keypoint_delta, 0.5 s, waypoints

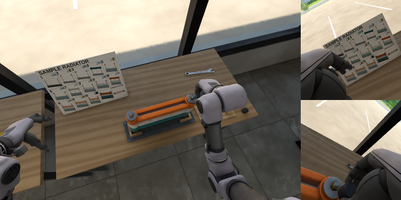R 221 586 301, 0 100 0, -4 0 100, 25, tips 15 26 124, 22 66 125, 5 67 125, -12 43 56, -28 40 51. L -382 539 123, 19 98 6, 30 0 -95, 96, tips 15 12 123, 26 -105 124, 5 -106 125, -16 -106 122, -40 -102 103. Base. Head -17 64. Camera 873, 0 90 44, 100 0 0

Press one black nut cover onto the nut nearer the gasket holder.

R478528514499500515501500485t505540482i498481493m500480491r500499500l500500500 L499499500499501501499500501 B500500500 E500500
